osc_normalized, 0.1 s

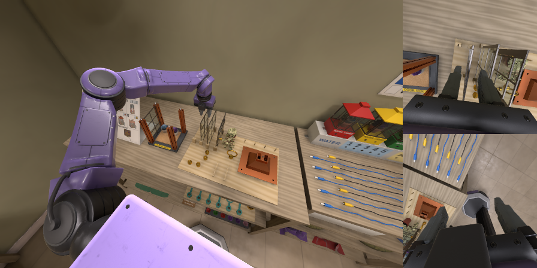R 461 -480 400, 0 0 -100, -71 -71 0, 94. L 626 256 209, 21 2 -98, 8 -100 0, 34. Base. Head 26 50. Camera 119 33 694, 58 28 -77, 44 -90 0

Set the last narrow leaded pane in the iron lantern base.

[0.000, 0.000, 0.000, 0.000, 0.000, 0.000, -1.00, 0.002, 0.002, -0.069, 0.000, 0.000, 0.000, 0.27, 0.000, 0.000, 0.000, 0.000, 0.000]
